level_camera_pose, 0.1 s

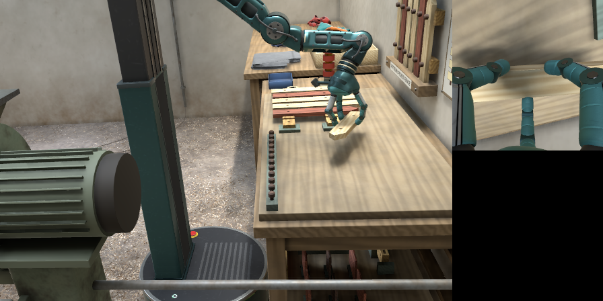R 336 522 1313, 3 100 -1, 86 -3 51, 58, tips 0 -35 152, 29 17 151, -38 22 153. Base. Camera 1401, -4 42 91, 100 9 0
R584631578503600499586497551058t500500500i500500500m500500500 B500500500

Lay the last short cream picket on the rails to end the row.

R582631581502600500571499571043t500505499i495497498m515492496
